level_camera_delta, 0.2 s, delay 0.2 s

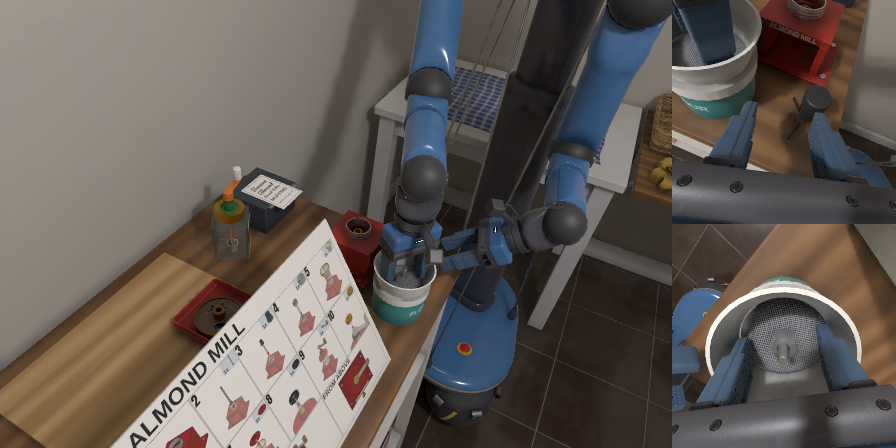R 168 691 657, 0 100 0, -90 0 -43, 62. L 266 698 726, -79 58 20, 25 0 97, 52. Base. Camera 1628, 4 66 75, 100 -6 0

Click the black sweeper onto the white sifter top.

R500501500500500500490 L485473540499509494500 B500500500
